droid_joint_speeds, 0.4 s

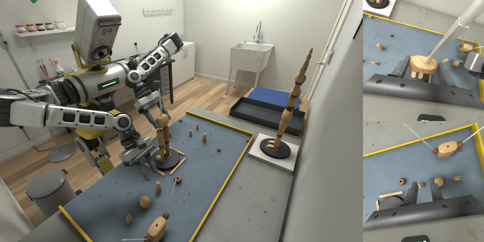R joints 117 39 -126 108 -105 55 74, 529 -180 143, 50 0 -87, 0 -100 0, 30. L joints 123 13 -107 116 -107 77 107, 441 -2 236, 67 0 -74, 0 -100 0, 67. Torso joints 395. Base. Camera 867 -454 643, -49 68 -55, 82 58 -2

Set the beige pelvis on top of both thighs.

[0.01, 0.00, 0.00, 0.00, 0.01, 0.01, -0.01, 0.73, 0.01, -0.02, -0.06, 0.01, -0.02, -0.04, 0.05, 0.48, -0.005, 0.000, 0.000, 0.000]
